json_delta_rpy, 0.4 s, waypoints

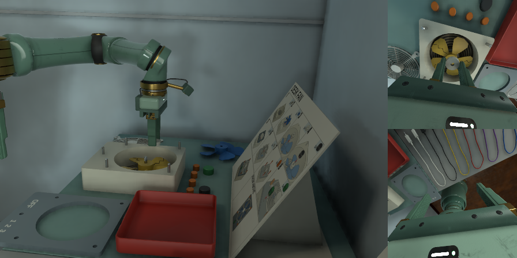R 440 -87 1014, 0 0 -100, 0 -100 0, 110. L 460 404 894, 0 0 -100, 26 -97 0, 31. Base. Camera 861 -352 1205, -34 89 -31, 93 37 3

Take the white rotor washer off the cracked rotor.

{"right": {"position": {"x": 0.9, "y": 0.3, "z": -0.4}}, "left": {"position": {"x": 102.2, "y": 28.7, "z": -41.6}, "rotation": {"roll": 0.2, "pitch": 0.0, "yaw": 0.0}, "grip": 0.19}, "base": {"forward": 0.0, "left": -0.1, "turn_left": 0.0}}
